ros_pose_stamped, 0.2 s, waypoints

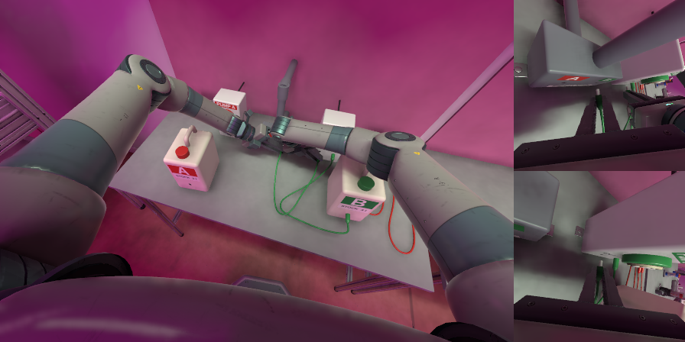R 693 -155 56, 19 -65 -74, -11 -76 64, 14. L 714 7 54, 18 -77 -62, -9 -64 77, 14. Base. Camera 129 13 728, 56 10 -82, 17 -99 0
right_pose: {position: {x: 0.6930, y: -0.1546, z: 0.0556}, orientation: {x: 0.932, y: -0.017, z: 0.108, w: 0.347}}
right_gripper: {position: 0.0141}
left_pose: {position: {x: 0.7142, y: 0.0068, z: 0.0544}, orientation: {x: 0.899, y: -0.003, z: 0.099, w: 0.426}}
left_gripper: {position: 0.0141}
base: {forward: 0.0000, left: 0.0000, turn_left: 0.000}

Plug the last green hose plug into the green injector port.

right_pose: {position: {x: 0.7058, y: -0.1545, z: 0.0554}, orientation: {x: 0.934, y: -0.016, z: 0.108, w: 0.339}}
right_gripper: {position: 0.0000}
left_pose: {position: {x: 0.7283, y: 0.0058, z: 0.0556}, orientation: {x: 0.900, y: -0.003, z: 0.098, w: 0.425}}
left_gripper: {position: 0.0000}
base: {forward: 0.0004, left: 0.0009, turn_left: 0.001}
